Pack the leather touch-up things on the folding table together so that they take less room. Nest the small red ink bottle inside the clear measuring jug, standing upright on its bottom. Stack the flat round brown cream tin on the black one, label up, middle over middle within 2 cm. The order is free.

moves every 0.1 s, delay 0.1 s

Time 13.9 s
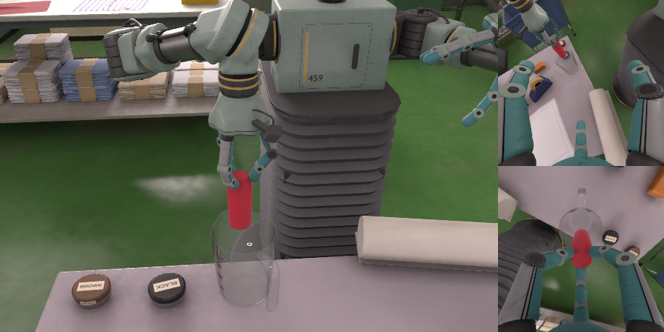C531 R498603411500600500400500494029t500479646i519511646m479512647e448565456 L582568430422562506499489599142t500582647i571459647m429459647e660581465

R500498502
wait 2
R500508501
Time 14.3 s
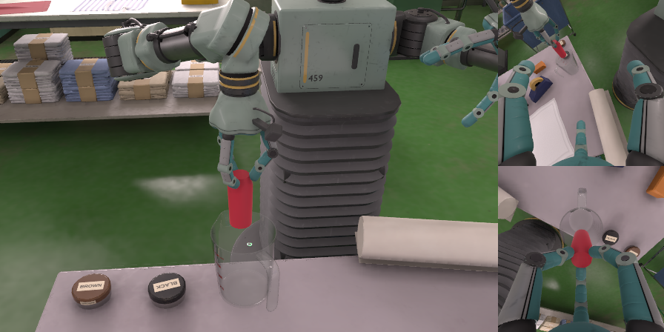C531 R498602411500600500400500494029t500479646i519511646m479512647e448564456 L582568430422562506499489599142t500582647i571459647m429459647e660581465

R500520501
R500537500
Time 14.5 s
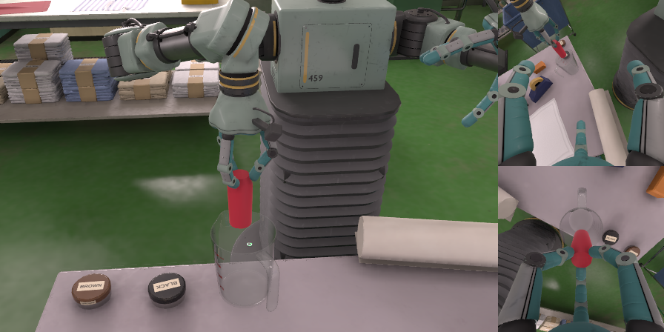C531 R498603411500600500400500494029t500479646i519511646m479512647e448565456 L582568430422562506499489599142t500582647i571459647m429459647e660581465

R500548500
R500557500
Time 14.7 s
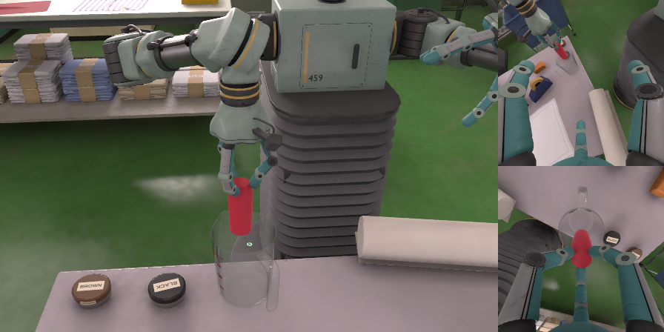C531 R498608411500600500400500494029t500479646i519511646m479512647e448568456 L582568430422562506499489599142t500582647i571459647m429459647e660581465

R500558501
R500554501e500540500
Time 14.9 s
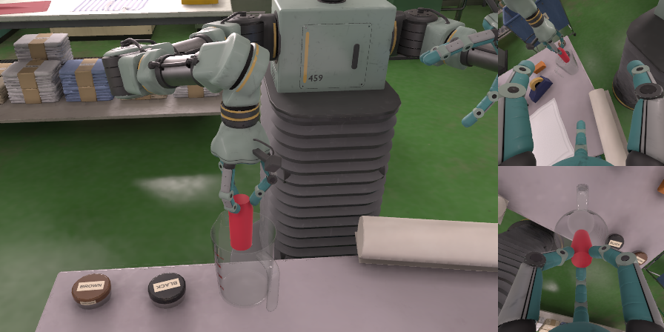C531 R498620410500600500400500494029t500479646i519511646m479512647e446578456 L582568430422562506499489599142t500582647i571459647m429459647e660581465

R500545501
R500534501t500510496m514490493
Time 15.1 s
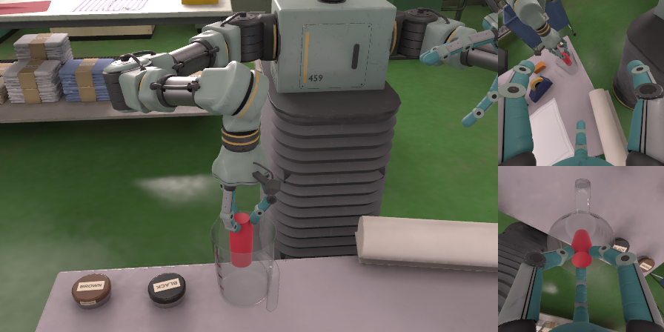C531 R498628411500600500400500494029t500479646i519511646m479512647e446581456 L582568430422562506499489599142t500582647i571459647m429459647e660581465

R500525502500500500500
R500518502
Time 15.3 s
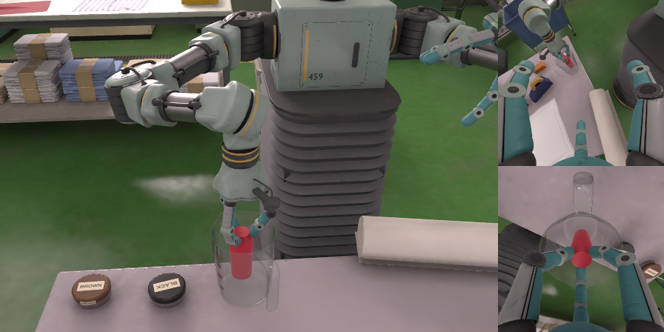C531 R498636410500600500400500494029t500479646i519511646m479512647e446588457 L582568430422562506499489599142t500582647i571459647m429459647e660581465

R500513501
R500508501
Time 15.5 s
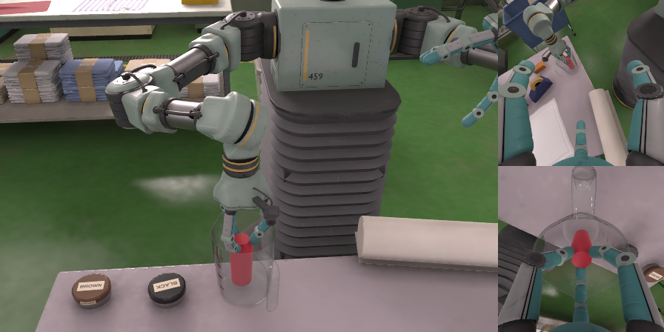C531 R498639411500600500400500494029t500479646i519511646m479512647e446589457 L582568430422562506499489599142t500582647i571459647m429459647e660581465

hold
hold
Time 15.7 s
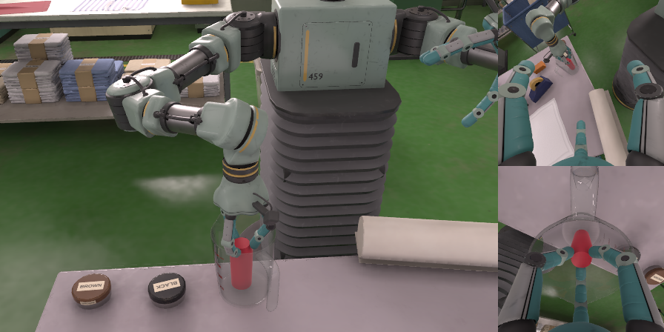C531 R498640411500600500400500494029t500479646i519511646m479512647e446590457 L582568430422562506499489599142t500582647i571459647m429459647e660581465

hold
Rt500508497i490494496m511493495
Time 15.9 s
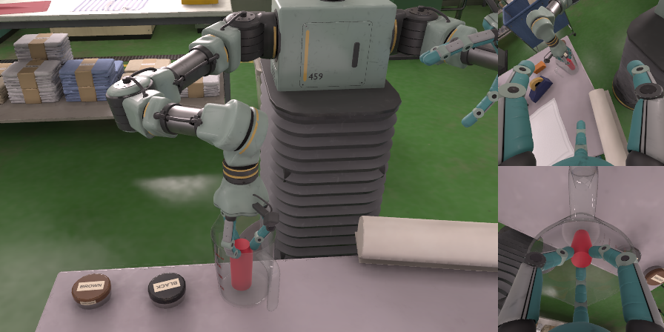C531 R498641411500600500400500494029t500479646i519511646m479512647e446590457 L582568430422562506499489599142t500582647i571459647m429459647e660581465

Rt500503499i497498499m504497499
Rt500499500i501500500m499500500
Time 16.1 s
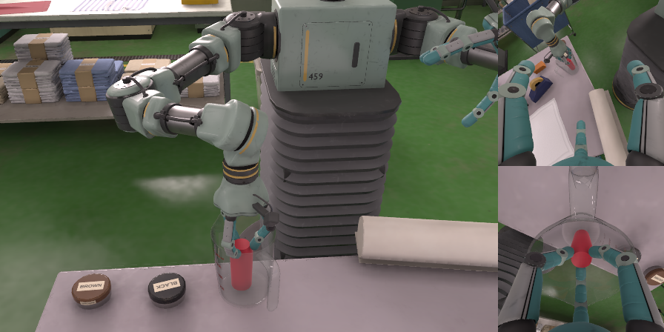C531 R498641411500600500400500494029t500479647i520511646m479512647e446590457 L582568430422562506499489599142t500582647i571459647m429459647e660581465

Rt500498500i502501500m498501500
hold
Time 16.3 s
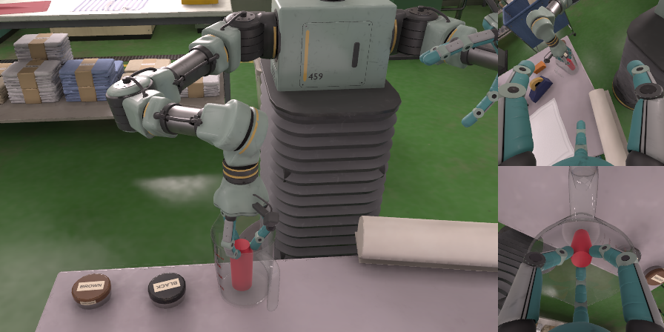C531 R498641411500600500400500494031t500478647i521512646m478512647e446590457 L582568430422562506499489599142t500582647i571459647m429459647e660581465

hold
R500497501
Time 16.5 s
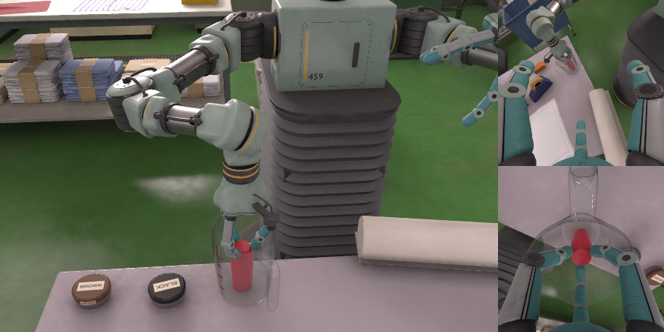C531 R498640411500600500400500494033t500477647i521512646m478512647e446590457 L582568430422562506499489599142t500582647i571459647m429459647e660581465

R500489501m499501500
R499477501i499500500
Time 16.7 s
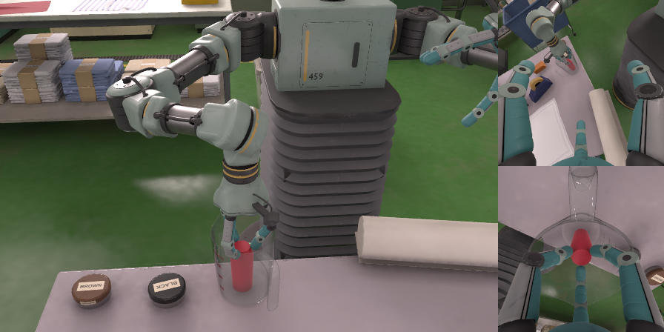C531 R498640411500600500400500494033t500477647i522512647m477513647e446589457 L582568430422562506499489599142t500582647i571459647m429459647e660581465

R496461500t500498500
R489451500499499500500t500495500i503502500m498501500
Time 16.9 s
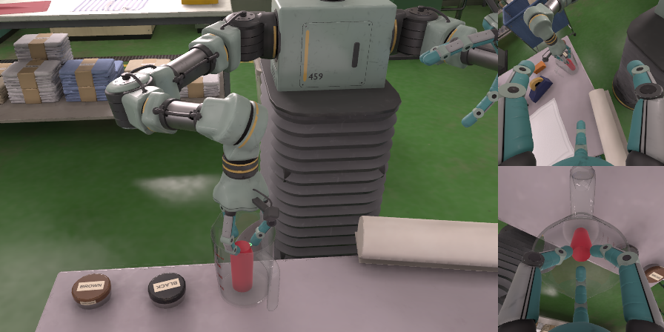C531 R498636411500600500400500494034t500477647i521512646m477513647e446588457 L582568430422562506499489599142t500582647i571459647m429459647e660581465

R472455498496498501500t500487500i511506500m491505500
R455467498494496502500t500480500i518510500m484509500
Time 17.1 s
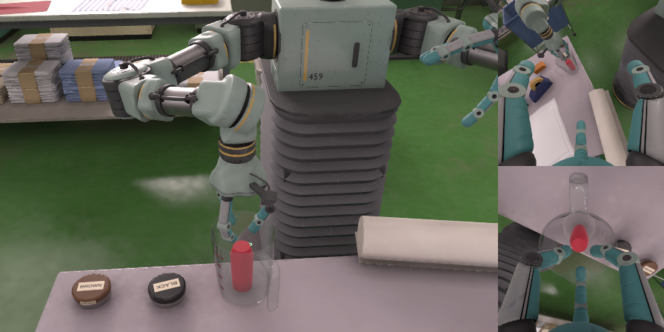C531 R495626410500600499400500493042t500471647i524514647m474515647e444580458 L582568430422562506499489599142t500582647i571459647m429459647e660581465

R442484497491495503500t500475500i522513500m479512500
R436497496490494504500t500479500i519511500m481511500
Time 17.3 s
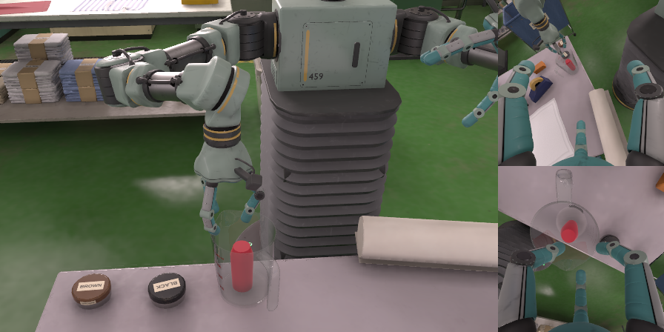C531 R486623409499600494400498491070t500456647i537521647m463521647e438577462 L582568430422562506499489599142t500582647i571459647m429459647e660581465

R435507495488493504500e465509535 Le499500500
R435512495487492505500e467514537
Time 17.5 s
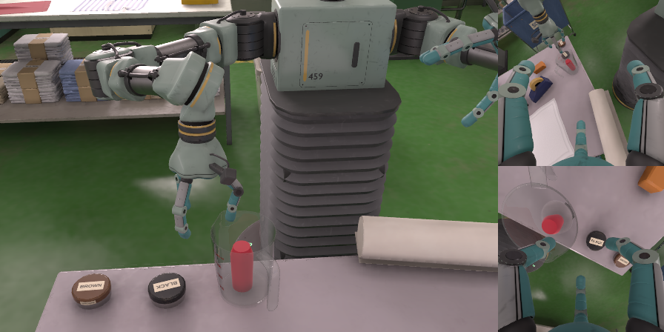C531 R477623408497599489401496488090t500446647i545526647m454526647e435577465 L582568430422562506499489599142t500582647i571459647m429459647e660581465

R436515495486491505500
R437518496486491505500
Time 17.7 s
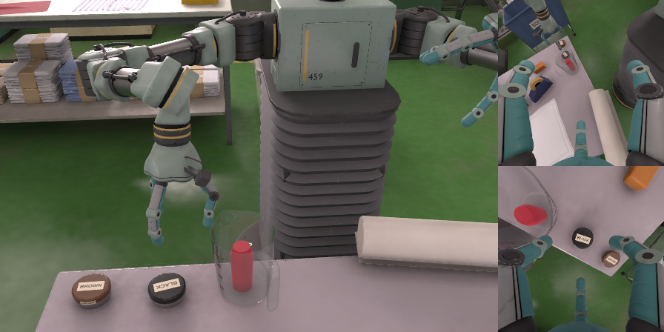C531 R466625407495598482402492484097t500443647i548528647m451528647e429579472 L582568430422562506499489599142t500582647i571459647m429459647e660581465

R438521496486492505500
R439523496486492505500
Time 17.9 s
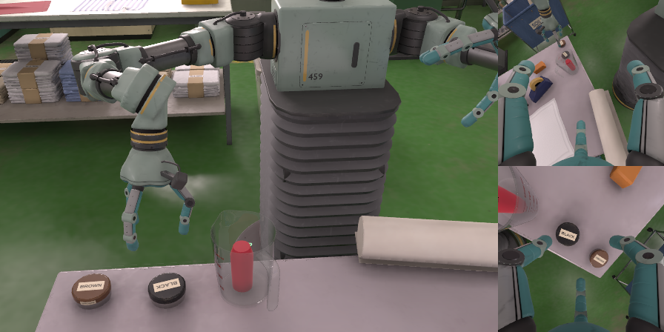C531 R456629406494596473403488479097t500443647i549528647m451528647e423582479 L582568430422562506499489599142t500582647i571459647m429459647e660580465

R440525496487492505500
R442527496488493504500
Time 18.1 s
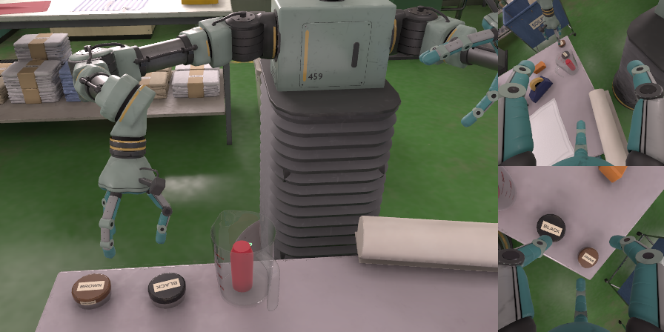C531 R445633404493594465404484476097t500443647i549528647m451528647e419584486 L582568430422562506499489599142t500582647i571459647m429459647e660580465

R450529497490494504500
R459528498492496503500
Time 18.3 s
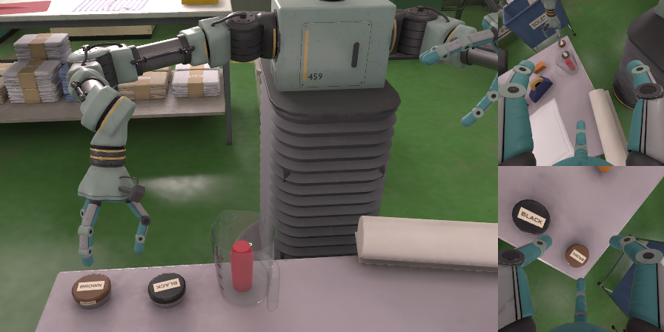C531 R435638403492591459406480473097t500443647i549528647m450528647e416586493 L582568430422562506499489599142t500582647i571459647m429459647e660581465

R473525499494497502500
R484520499496498501500
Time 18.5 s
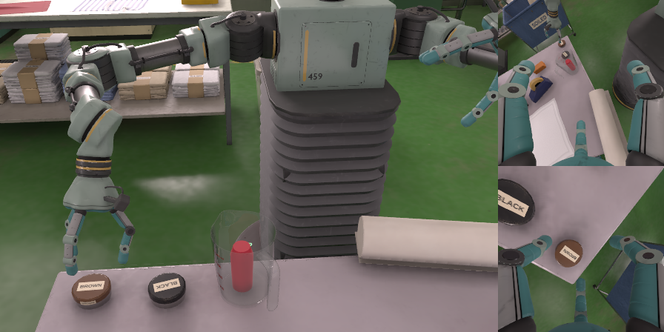C531 R428643403492589455407477472097t500443647i549528647m450528647e414587497 L582568430422562506499489599142t500582647i571459647m429459647e660581465

R494513500
hold
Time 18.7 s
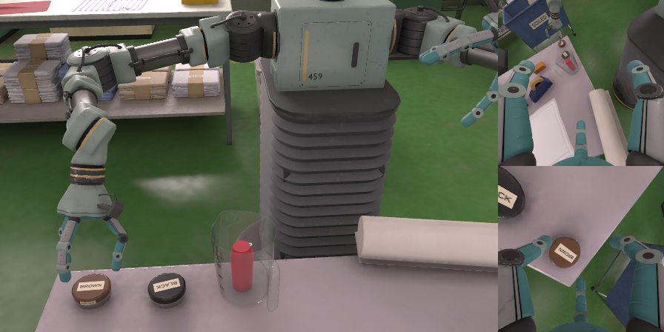C531 R426647402492588453407476471097t500443647i549528647m450528647e413588499 L582568430422562506499489599142t500582647i571459647m429459647e660581465

hold
hold
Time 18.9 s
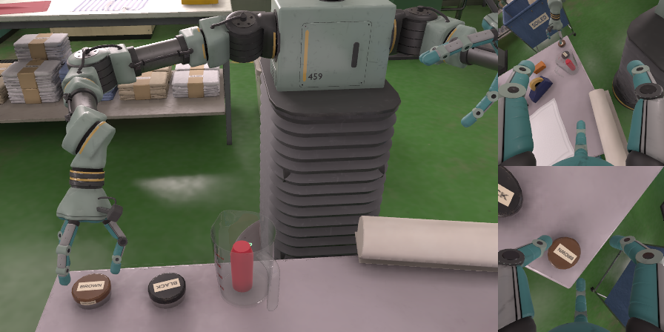C531 R426648402492588453407476471097t500443647i549528647m450528647e413589499 L582568430422562506499489599142t500582647i571459647m429459647e660581465

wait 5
R501506498
R501515496499500501500
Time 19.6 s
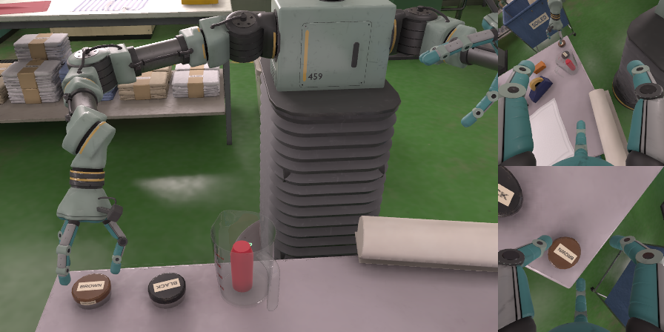C531 R426647402492588453407476471097t500443647i549528647m450528647e413589499 L582568430422562506499489599142t500582647i571459647m429459647e660581465

R501524495
R500527495t500505500i497498500m503499500
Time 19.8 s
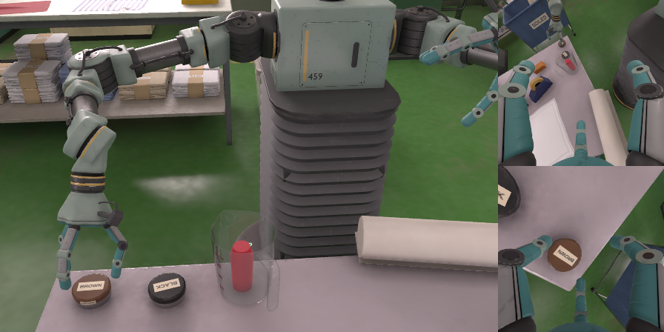C531 R426651401492588452407476472097t500443647i549528647m450528647e414589498 L582568430422562506499489599142t500582647i571459647m429459647e660581465

R500524496t500513500i490494500m510495500
R500519498i490494500
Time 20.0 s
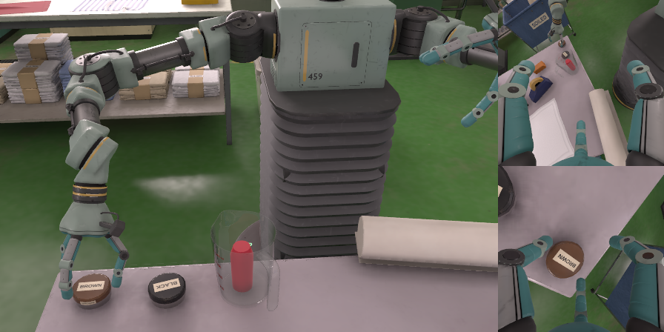C531 R425657400492587452407475472089t500448647i546526647m454527647e415592497 L582568430422562506499489599142t500582647i571459647m429459647e660581465

R501510500t500504500i499500500m505497500
Rt500501499i495497499m505496499
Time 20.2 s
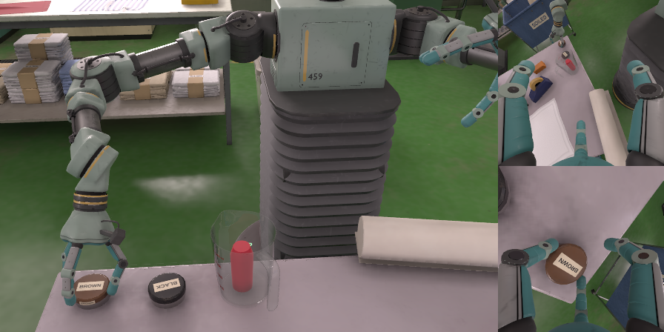C531 R425659400492587452407475472079t500453647i541523647m458526647e415593496 L582568430422562506499489599142t500582647i571459647m429459647e660581465

R501500501t500508498i487493497m513490497
Rt500515497i478488495m520486495
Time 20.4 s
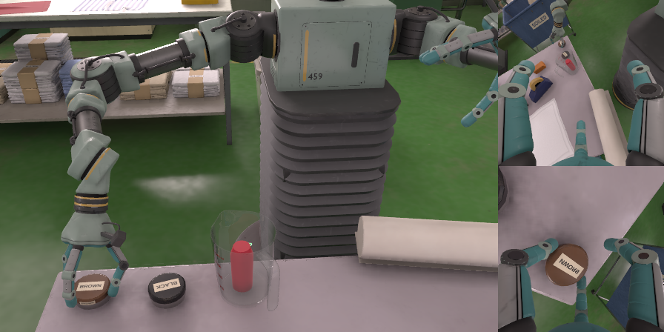C531 R425660400491587452407475472078t500452647i540523646m459525647e415593496 L582568430422562506499489599142t500582647i571459647m429459647e660581465

Ri483490496
Rt500521496i486491496m521482495
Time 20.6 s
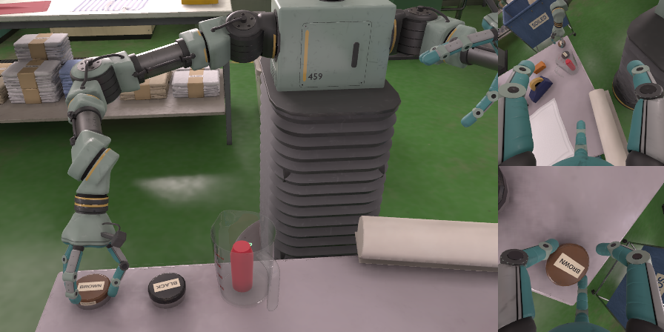C531 R425660400492587452407475472065t500454646i526515643m463526646e415593496 L582568430422562506499489599142t500582647i571459647m429459647e660581465

Rt500516498i497498500m512483497
Rt500512498i504503502m506484498
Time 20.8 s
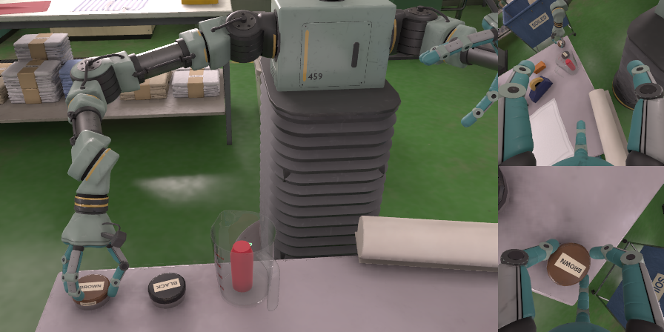C531 R426660400492587452407475472058t500455646i519511642m466528646e415593496 L582568430422562506499489599142t500582647i571459647m429459647e660581465

Rt500509499i509506504m503484499
Rt500507499i510506503m502487499
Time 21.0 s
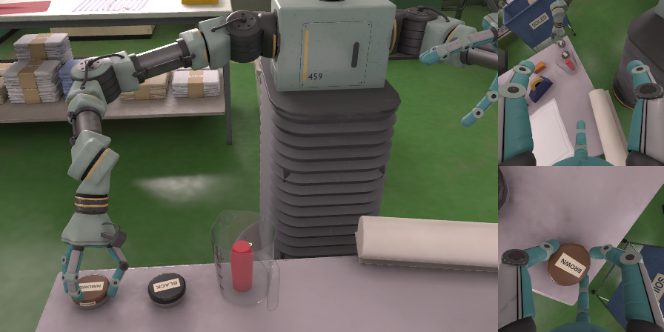C531 R425660400492587452407475472061t500455646i522513643m463527646e415594496 L582568430422562506499489599142t500582647i571459647m429459647e660581465

R502493501t500505499i509505502m503490499
R505483501t500504500i507504501m504492499
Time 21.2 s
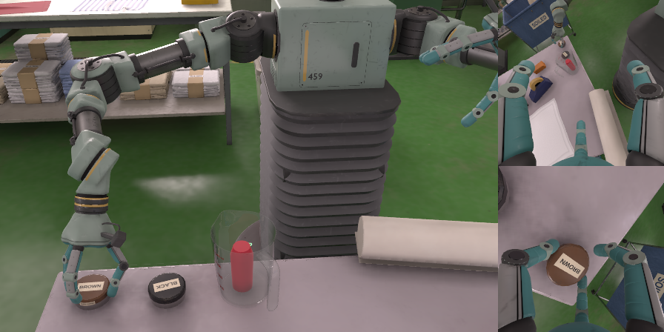C531 R425660400492587452407475472067t500454646i528516645m460526647e415593496 L582568430422562506499489599142t500582647i571459647m429459647e660581465

R514473501t500504500m504494500
R529465502t500507499i500499500m507491499
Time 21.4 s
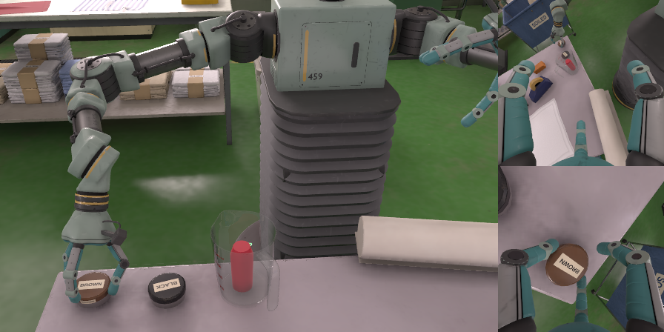C531 R426657400491587452407475472071t500453647i532519646m459525647e415593496 L582568430422562506499489599142t500582647i571459647m429459647e660581465

R545466502t500512498i493496498m512488497
R556471503t500518497i486492496m519484495
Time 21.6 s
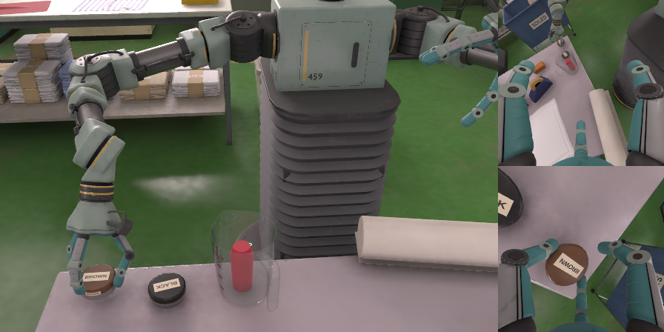C531 R431652400491587452407475472071t500454647i532518646m459525647e415592496 L582568430422562506499489599142t500582647i571459647m429459647e660581465

R562481503t500518497i487493496m521483495
R563490503t500514498i496497499m515484497
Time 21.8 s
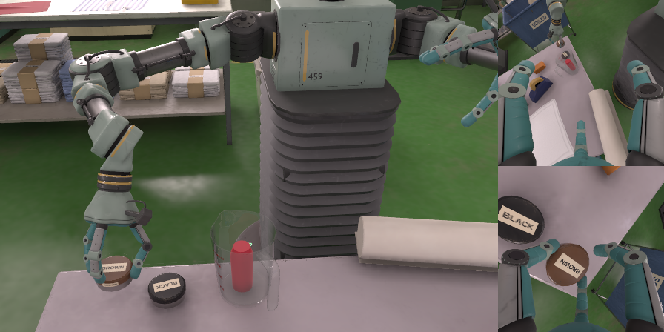C531 R441647401491587452407475472063t500455647i523514643m461526646e416591494 L582568430422562506499489599142t500582647i571459647m429459647e660581465

R558500502t500510499i505502502m509484498
R547510502t500507499i509505503m504486499
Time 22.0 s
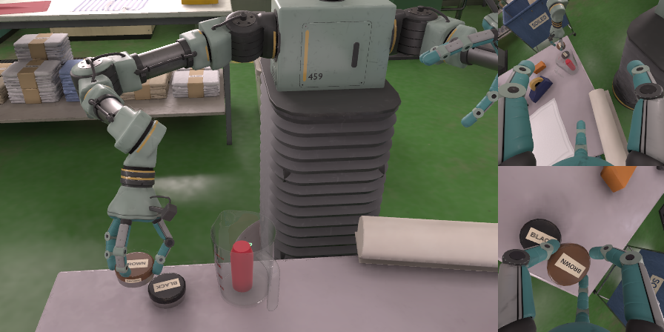C531 R451646401491587452407475472060t500455647i520512643m463527647e418591490 L582568430422562506499489599142t500582647i571459647m429459647e660581465

R532516502t500506499i509505503m503489499
R517518502t500505499i507505502m504491499
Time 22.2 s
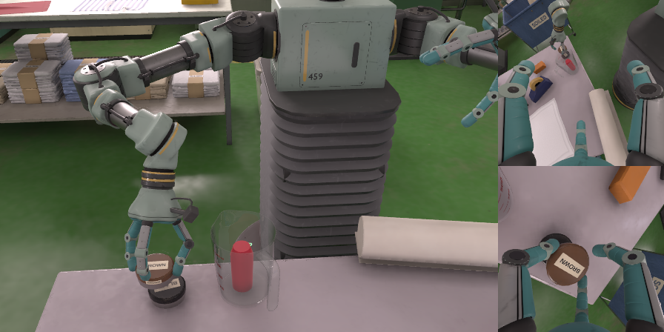C531 R459648401491587452407475472066t500454647i526515645m460525647e420593486 L582568430422562506499489599142t500582647i571459647m429459647e660580465

R508513502i505503501m504493499
hold
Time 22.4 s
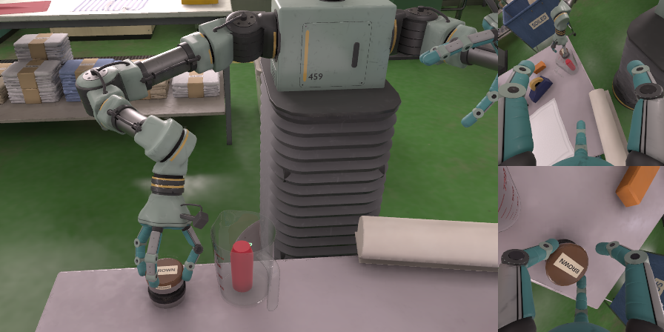C531 R461651401491587452407475472070t500453647i530518646m459525647e422595484 L582568430422562506499489599142t500582647i571459647m429459647e660580465

R501502501t500509499i498499499m509491498
Rt500513498i493496498m514488497
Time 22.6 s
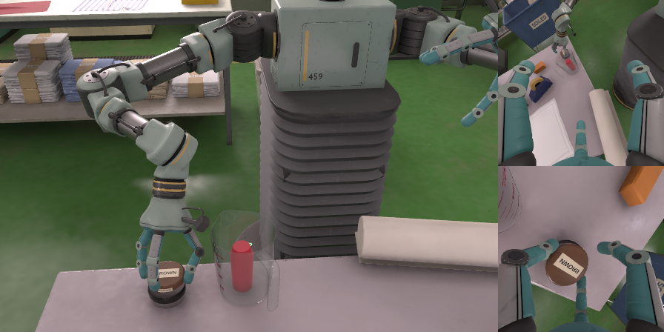C531 R462653401491587452407475472071t500454647i532518646m459525647e422596484 L582568430422562506499489599142t500582647i571459647m429459647e660580465

Rt500515498i490494497m517486496
Rt500513498i493496498m515486497
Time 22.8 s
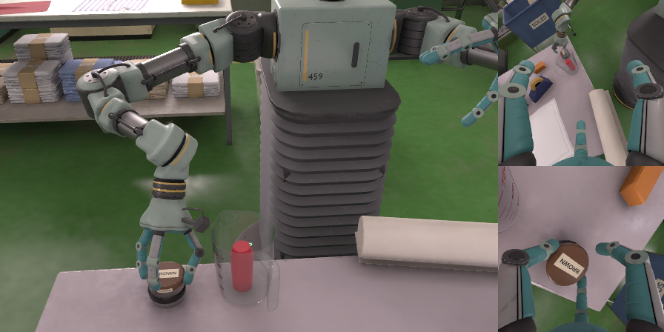C531 R462653401491587452407475472067t500454647i528516645m460526647e422596484 L582568430422562506499489599142t500582647i571459647m429459647e660580465

Rt500508499i499500500m510491499
R500499501t500502500i503502501m502496500
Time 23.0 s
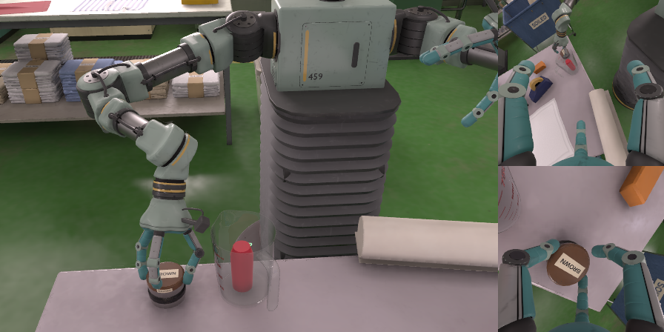C531 R462653401491587452407475472063t500455647i523513644m462527647e422596484 L582568430422562506499489599142t500582647i571459647m429459647e660580465

R500500501t500499500i505503501m498499500
Rt500497500i505503501m497500500
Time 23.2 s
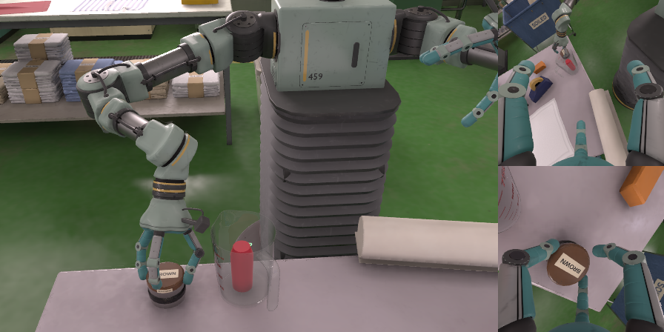C531 R462653401491587452407475472066t500454647i525515644m461527647e422596484 L582568430422562506499489599142t500582647i571459647m429459647e660581465

Rt500497500i505503501m496500500
Rt500496500i505503501m496501500
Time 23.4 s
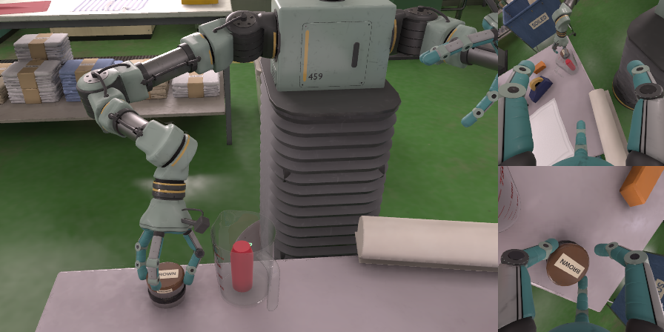C531 R462653401491587452407475472070t500452647i528516645m459527647e422596484 L582568430422562506499489599142t500582647i571459647m429459647e660581465

R501498501t500490500i518510501m490504500
R500490501t500493500i517510501m492503500
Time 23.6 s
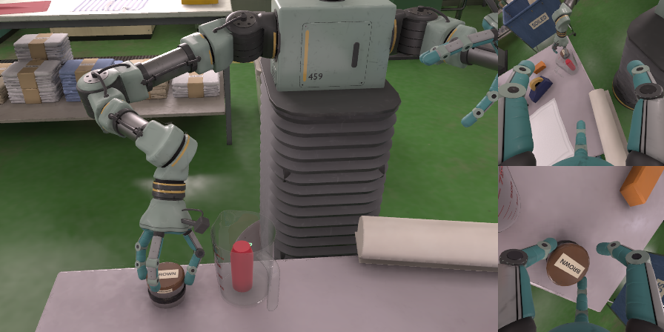C531 R462653401491587452407475472080t500448647i534520646m455529647e422596484 L582568430422562506499489599142t500582647i571459647m429459647e660581465

R499479502i514508501m496500500
R491466505
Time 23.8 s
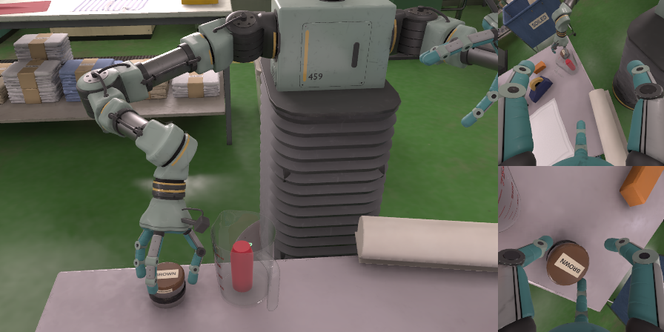C531 R462652401491587452407475471094t500444647i544526646m451530647e422596484 L582568430422562506499489599142t500582647i571459647m429459647e660581465

R482457509
R471453512
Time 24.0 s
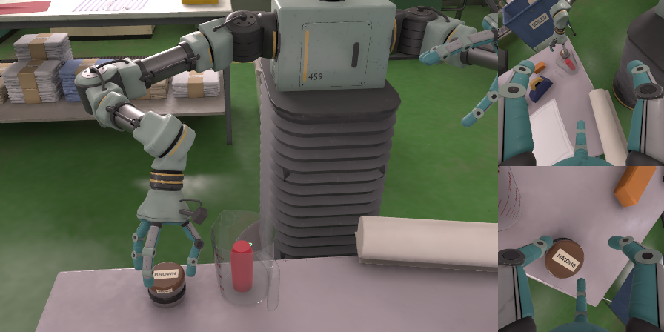C531 R460647402491587452407475471096t500444647i547528647m451529647e421594485 L582568430422562506499489599142t500582647i571459647m429459647e660581465

R466452515
R466457515
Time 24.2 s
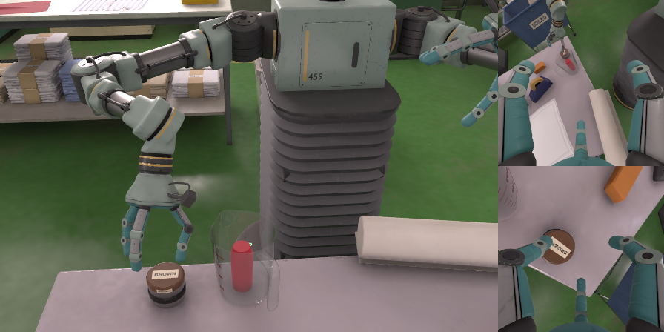C531 R455639404491587452407475472096t500444647i548528647m451529647e419590488 L582568430422562506499489599142t500582647i571459647m429459647e660581465

R469463513
R476472510
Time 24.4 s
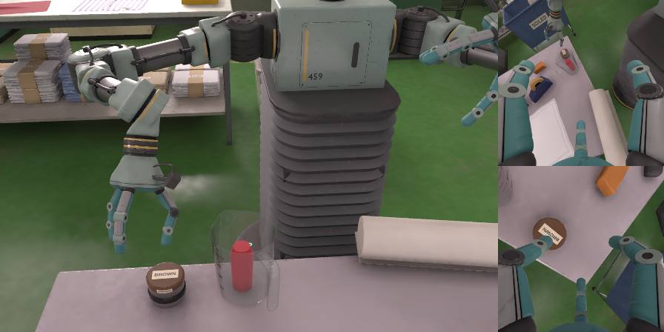C531 R449632406492587452407475471096t500444647i548528647m451529647e416586492 L582568430422562506499489599142t500582647i571459647m429459647e660581465

R482480508
R490487505
